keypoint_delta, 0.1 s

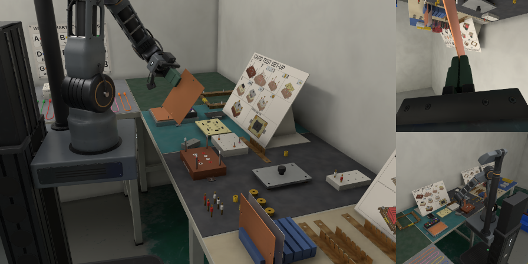R -70 300 1114, 62 49 -61, 58 24 78, 0. Base. Camera 557, 0 40 92, 100 1 0

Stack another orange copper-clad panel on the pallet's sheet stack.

R493503506510497508503496502 B500500500
